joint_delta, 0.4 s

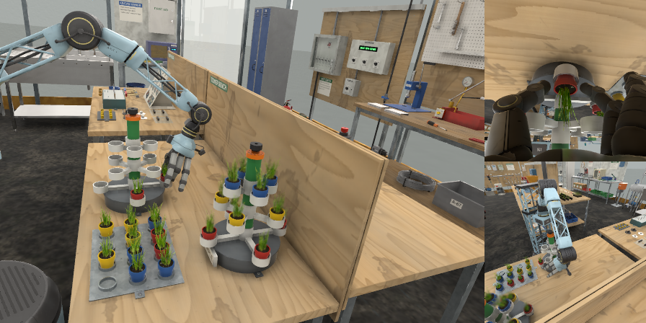R joints 31 56 -2 73 -3 77 81, 649 -388 858, -41 16 -90, -36 -93 0, 56, tips 0 -40 176, 30 110 168, 0 39 178, -30 110 168. Torso joints 476. Camera -15 -1368 1408, 69 62 -37, 69 -72 10

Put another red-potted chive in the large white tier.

R499497499478501526498504t500498500i500514490m500501500r500514489
